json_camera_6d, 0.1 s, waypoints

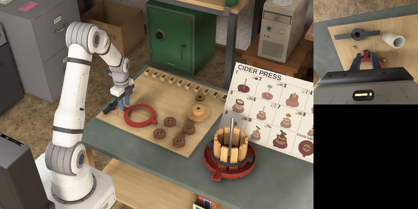R -145 2 1945, 5 76 65, 57 -56 60, 30. Base. Camera 1303, -5 -76 -65
{"arm": {"position": [-0.145, 0.002, 1.945], "rotation": [-0.821, -0.339, 0.459, 0.568, -0.559, 0.604], "gripper": 0.030}, "base": [0.000, 0.000, 0.000]}

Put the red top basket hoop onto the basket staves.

{"arm": {"position": [-0.144, 0.016, 1.958], "rotation": [-0.823, -0.336, 0.458, 0.565, -0.557, 0.608], "gripper": 0.030}, "base": [0.000, 0.000, 0.000]}
